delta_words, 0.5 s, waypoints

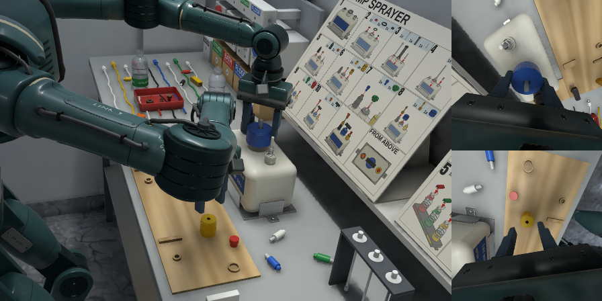R 11 607 829, 0 100 0, -74 0 -68, 44. L 115 531 1009, 0 100 1, -92 -1 39, 57. Base. Camera 689, 4 50 86, 100 -7 0

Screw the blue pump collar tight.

R right 0 tipaway 0 L right 1 near 1 cw 64 tipleft 1 close 8 B500500500
